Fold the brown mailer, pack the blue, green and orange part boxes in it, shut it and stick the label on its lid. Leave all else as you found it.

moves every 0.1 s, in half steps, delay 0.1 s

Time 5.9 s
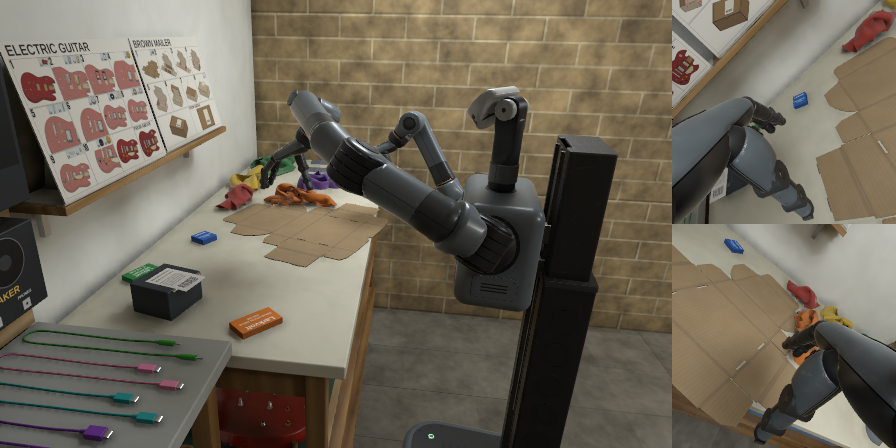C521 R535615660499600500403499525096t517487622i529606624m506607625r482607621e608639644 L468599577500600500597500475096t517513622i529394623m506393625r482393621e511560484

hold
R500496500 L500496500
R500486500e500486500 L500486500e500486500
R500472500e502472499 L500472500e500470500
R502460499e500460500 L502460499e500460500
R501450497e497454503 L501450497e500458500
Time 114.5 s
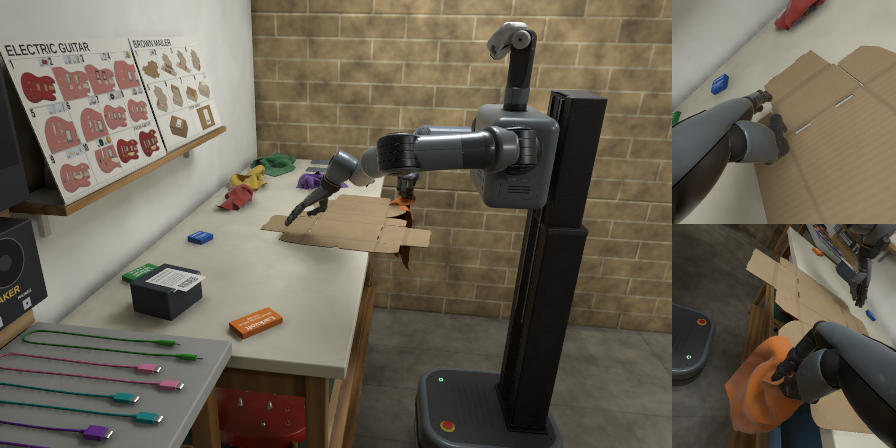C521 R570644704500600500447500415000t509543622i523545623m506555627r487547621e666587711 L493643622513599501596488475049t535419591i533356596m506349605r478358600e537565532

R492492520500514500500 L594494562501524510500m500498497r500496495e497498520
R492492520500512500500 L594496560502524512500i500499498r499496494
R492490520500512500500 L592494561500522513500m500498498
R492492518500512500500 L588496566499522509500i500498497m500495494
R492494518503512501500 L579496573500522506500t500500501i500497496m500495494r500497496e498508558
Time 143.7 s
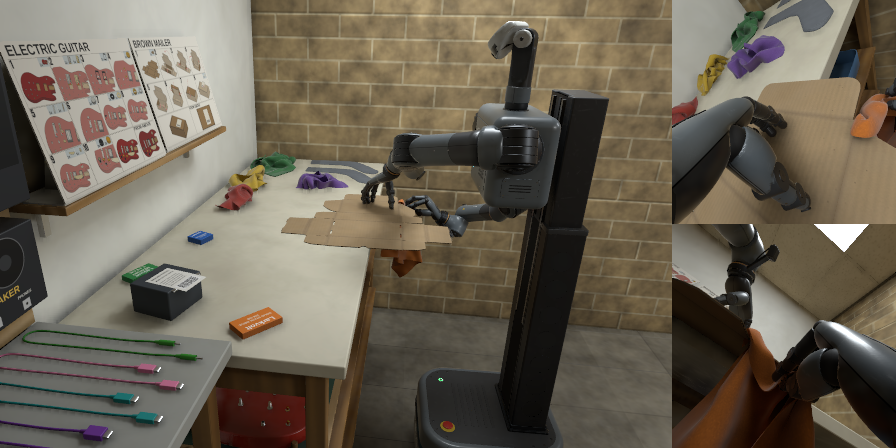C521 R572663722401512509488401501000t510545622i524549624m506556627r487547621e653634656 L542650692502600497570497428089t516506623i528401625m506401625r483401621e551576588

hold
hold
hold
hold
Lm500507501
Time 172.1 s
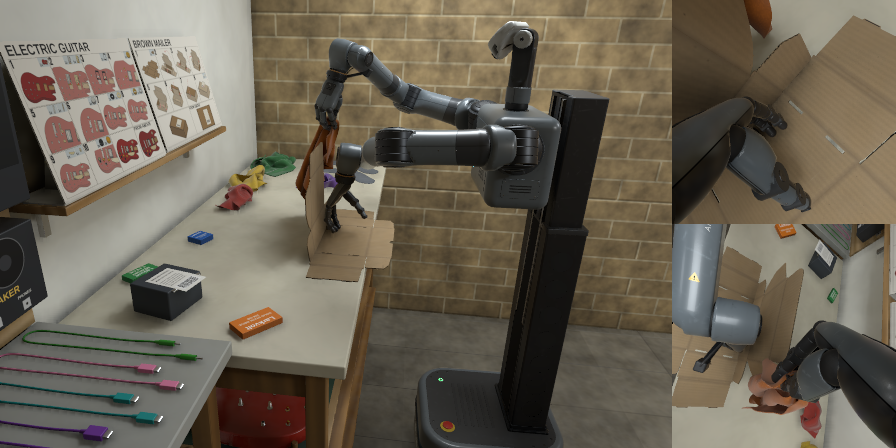C521 R500568646507589545448542425000t509546621i524547624m506556628r487548621e563553700 L512645628547586482583450475088t516506623i528402624m506401624r483401621e536564546

R502484499e501484497
R494482502499500498500e498488494 Li502479493
R494480502e498488494 Li502479493
R498478501e501484496
R498478501e503480497 Li502482494m500495501
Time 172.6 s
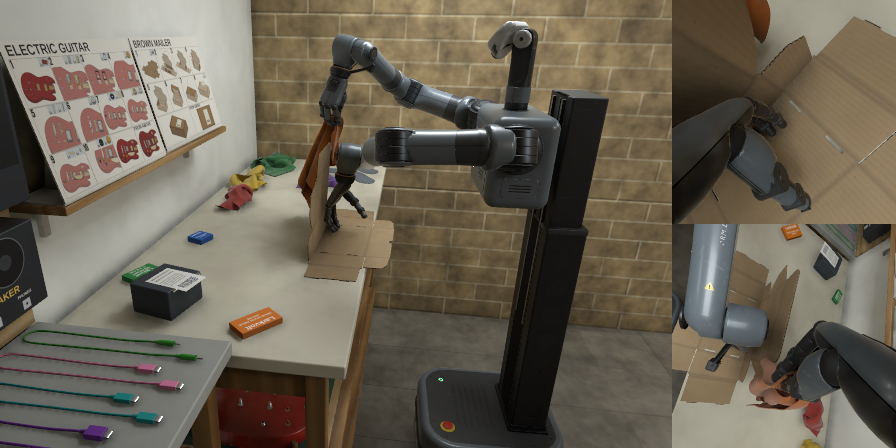C521 R501564646508589545449543425000t509547621i524548624m506557628r487548621e564549700 L512644629547587483583450475090t516506623i528400624m506400624r483401621e536564546

hold
R496488499 Li502483495m500496501
hold
Li502484494m500496500
hold
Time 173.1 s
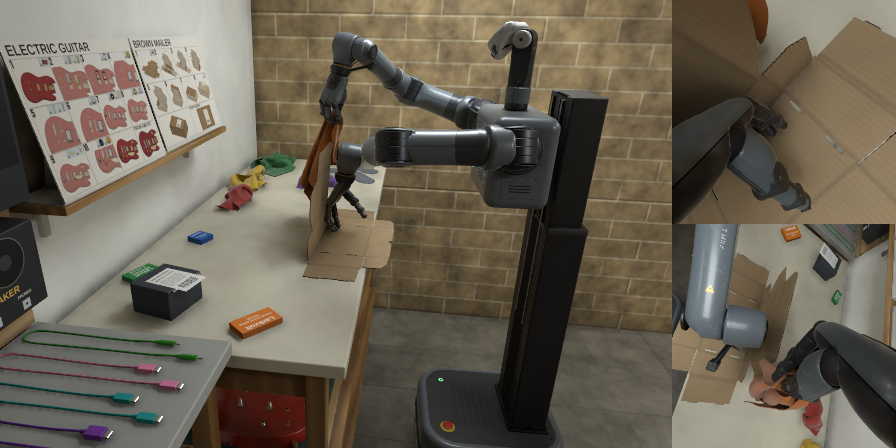C521 R501563646508589545449543425000t509547621i524548624m506557628r487548621e564548700 L512644629547587483583450474089t516506623i528401626m506400625r483401621e536564546

hold
Li502483493m500497500
hold
Li502483492
Li502483492
R496488501 Li502482491m500498500
R496482501 Li502482490
R498476501 Li502483490
R498472501e503482497 Li502486491m500499500
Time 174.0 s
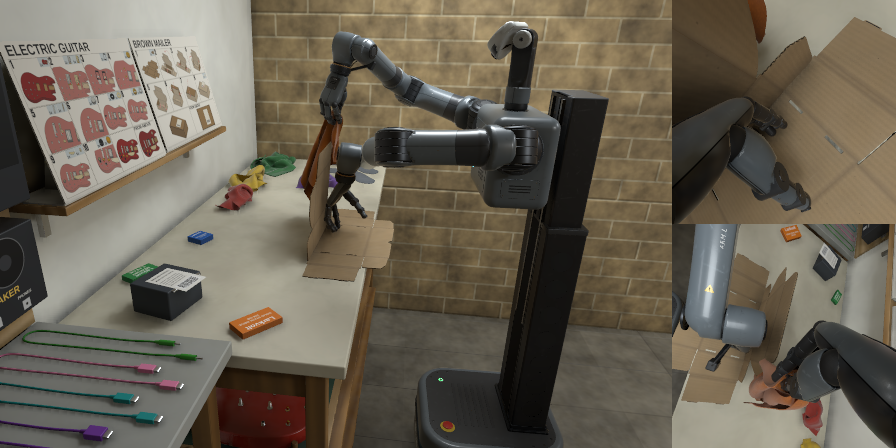C521 R501562646508589545449543425000t509547621i524549624m506557628r487548621e564548699 L512644629546587483583451474091t516506623i529399624m506399625r483401621e536565546

R499470498e502476495
R501470497e502474493 Li501492498
R501472497e504476494 Li501493499
R499470496 Li500494500m500497501
Li500496501
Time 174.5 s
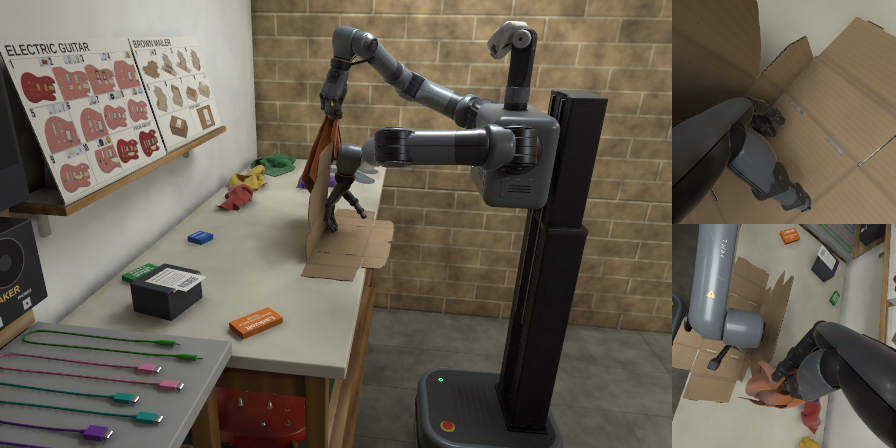C521 R502559646509589545449543425000t509547621i524549624m506557628r487549622e565543699 L512645629546587483583451474091t516506623i529395620m506402625r483401621e536564546

Li500497502
Li500498502m500495500
Li500498501m500495499
Li500498500
Li500498500m500495498
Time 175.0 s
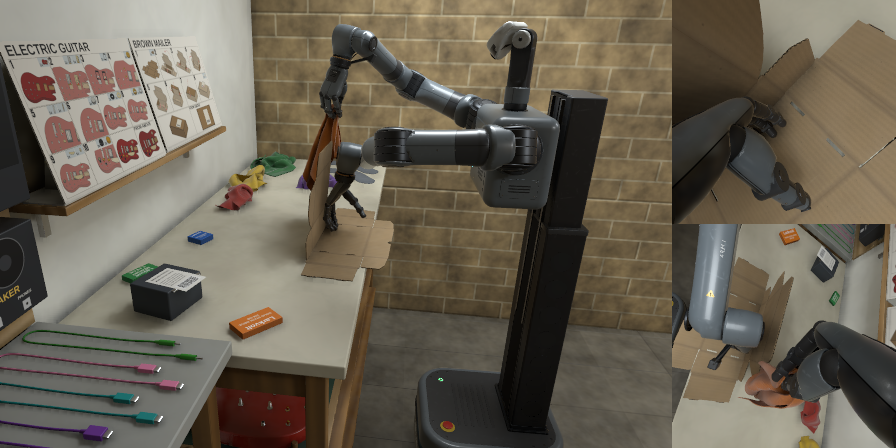C521 R502558646509589545450543425000t509547621i524549624m506557628r487549622e564543699 L511644629545588484584452474089t516506623i529398624m506402626r483401621e536564546

Li500499500
R500482500 Lm500494498
Li500500501
Lm500493498
Li500501500
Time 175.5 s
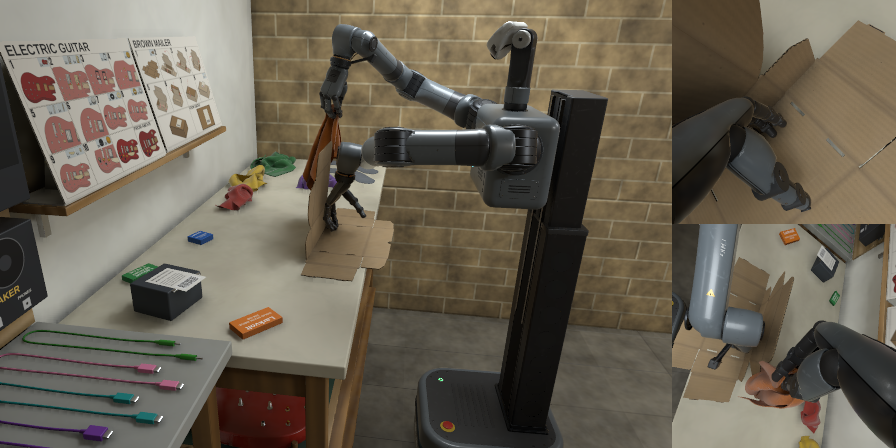C521 R502558646509589545450543425000t509547621i524549624m506557628r487549622e565543699 L511644629545588484584452474089t516506623i529399625m506402625r483401621e536564546

Li500501500
Li500502500m500494498
R499480498 Li500503500
R499474498 L509532488m500493497
R501468497 Li500504500
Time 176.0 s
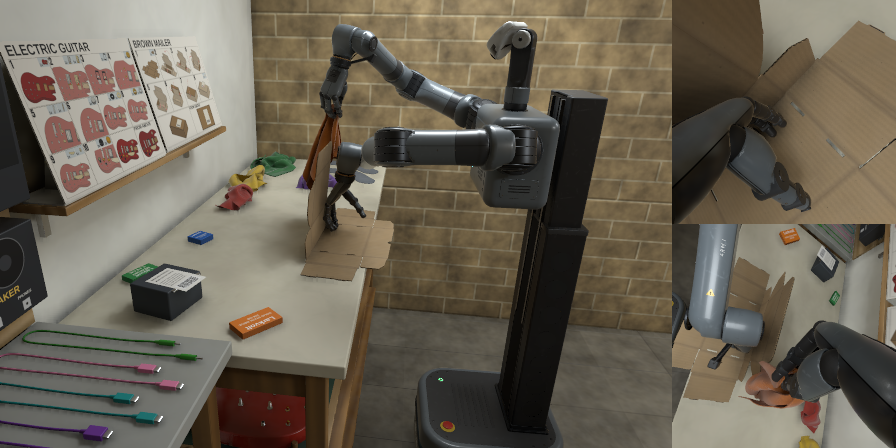C521 R502558646509589545450543425000t509548621i524549625m506558628r487549622e565543699 L511644630545588484584452474090t516506623i529398624m506402625r483401621e536564546

R501464496 Li499504501
R501462496 L510534486i499505501
R501460496e504480494 L509538484i499505502
R501462496e507476495 Li499506502m500492498
Ri498476488e502484493
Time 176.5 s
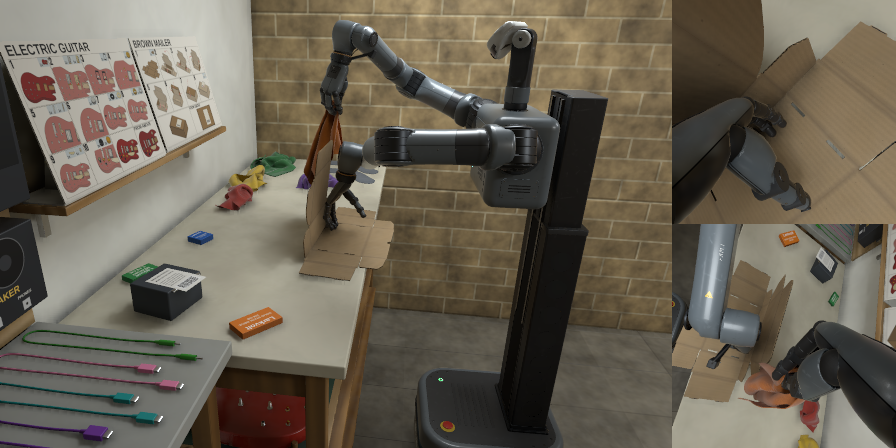C521 R502555646509589545450543425000t509549620i524552625m506559629r487549622e565540698 L511644630543589485585455473089t516506623i529399624m506402624r483401621e536564545

R499470496
Li499506502
R499470496 Lm500492498
Li499506502
hold
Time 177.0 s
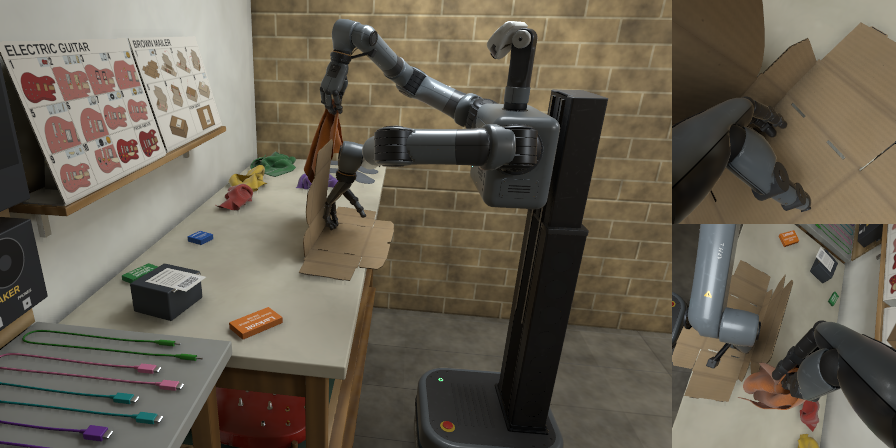C521 R502554646509589545450544425000t509549620i524552625m506559629r487549622e565540698 L511643630543589485585455473089t516506623i528400625m506401624r483401621e536564545

Li499506501m500491498
hold
hold
Lm500492498
Li499507501
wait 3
R501464496
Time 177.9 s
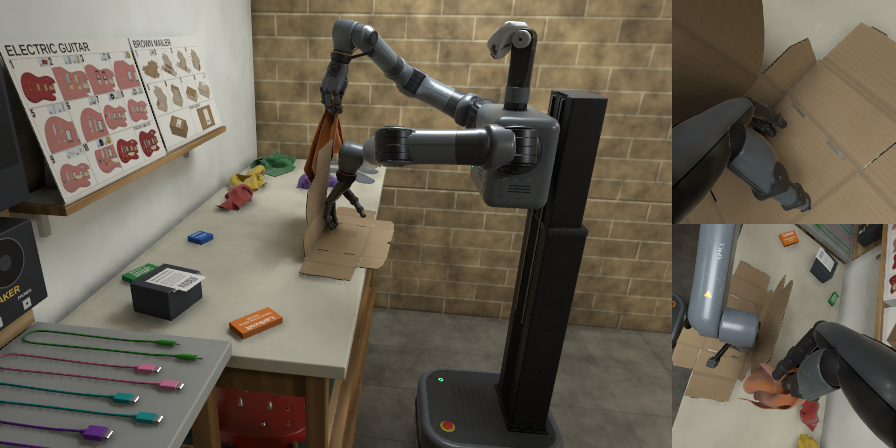C521 R502554646509589545450544425000t509549620i524552625m506559629r487549622e565540698 L511644630542589485585455473089t516506623i528400624m506401625r483401621e536564545

R501458496 Li499508502
R501454496
R502454493t512525486m500478489
R502454493e506478492
R499490496 L499500498500500500500i500503501
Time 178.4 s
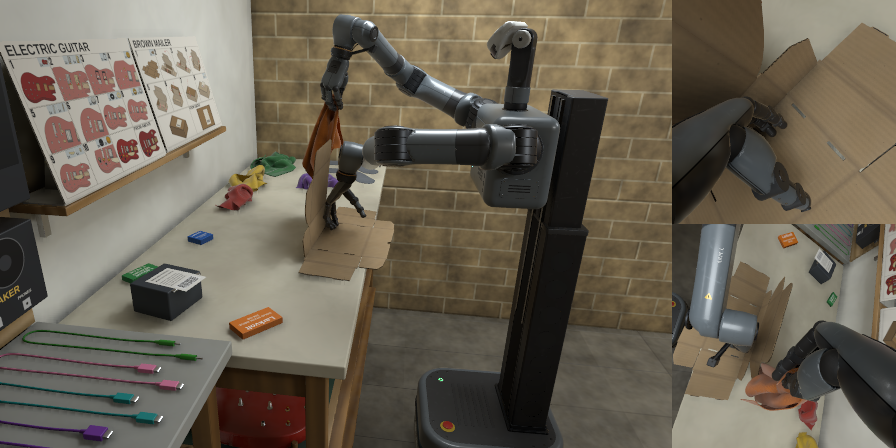C521 R503548646508589545449543425000t509550620i524549624m506559629r487549622e565537696 L511645629543589484585454474086t516506623i528406626m506400623r483401621e536564545

L500500500i500500499
Li500496499m500497500
Li501494499m500502501
Lm500502501
Lm500503501
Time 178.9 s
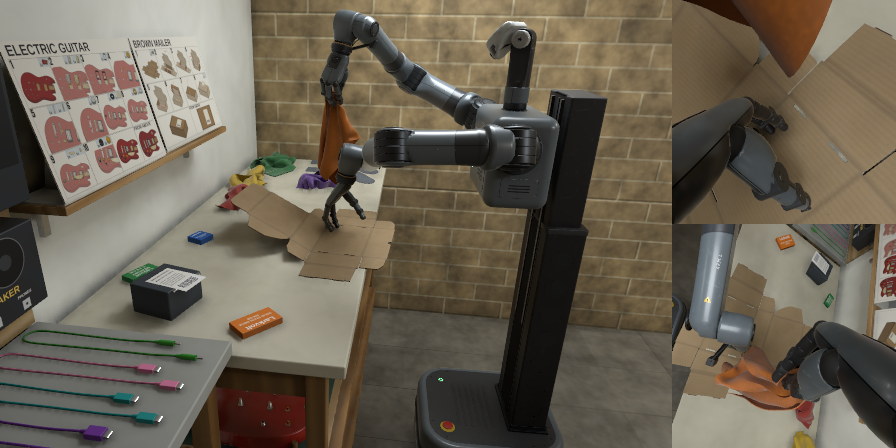C521 R502548645508589545449543425000t509550620i524548624m506559629r487549622e565537696 L511645629542589484585455474090t516506623i528403625m506396623r483401621e536564545

Lm500504501
Lm500504501
Lm500503501
Li500499499
hold
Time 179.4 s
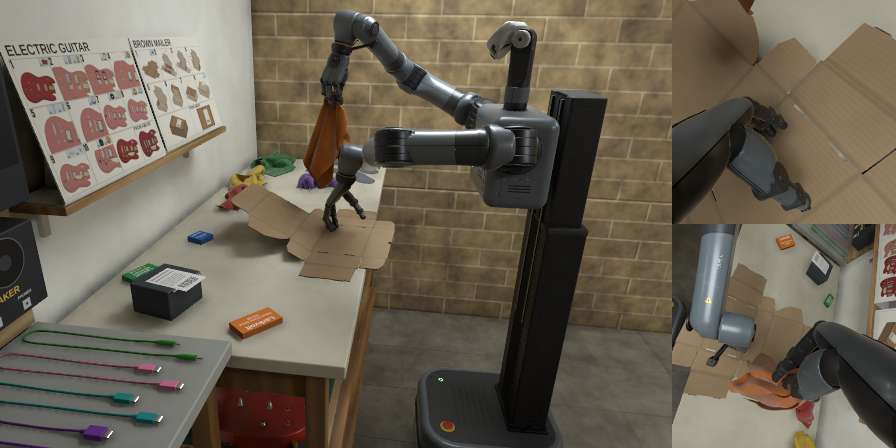C521 R502548645508589545449543425000t509550620i524548624m506559629r487549622e565537696 L511645629543589484585455474088t516506623i528402625m506401625r483401621e536564545

hold
Lm500499500
hold
hold
hold
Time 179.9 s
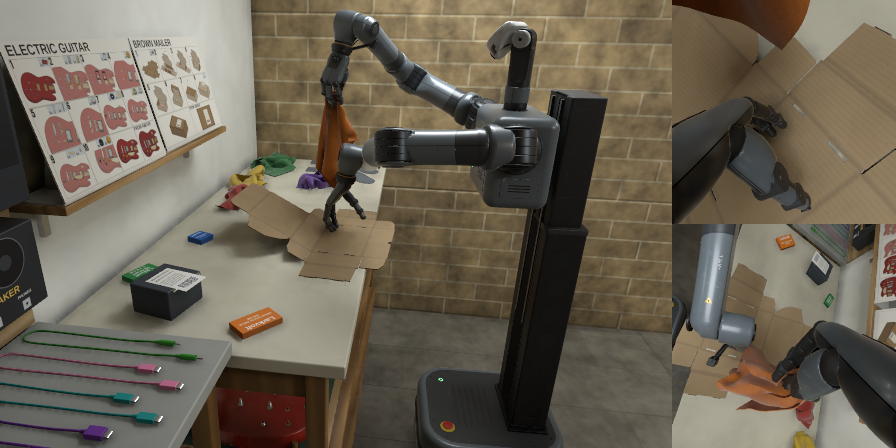C521 R502548645508589545449543425000t509550620i524548624m506559629r487549622e565537696 L511645629543589484585454474089t516506623i528401624m506401625r483401621e536564545

hold
hold
hold
hold
Li500500501
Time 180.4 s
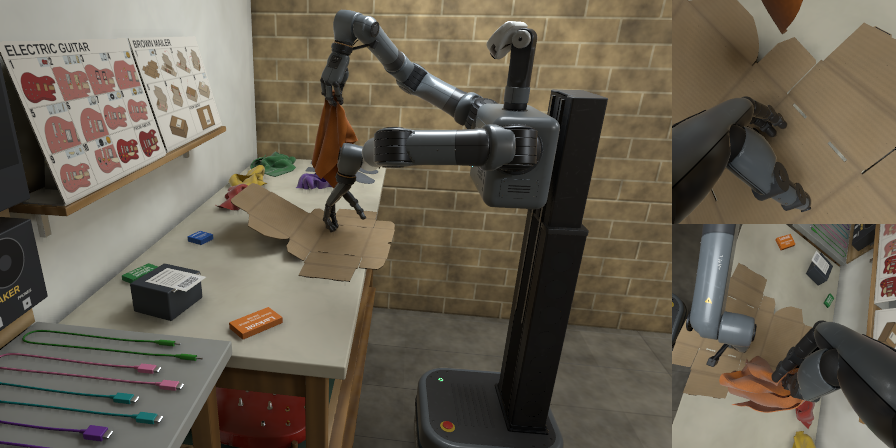C521 R502548645508589545449543425000t509550620i524548624m506559629r487549622e565537696 L511645629543589484585454474089t516506623i528401624m506401625r483401621e536564545

hold
hold
hold
hold
Li500499499
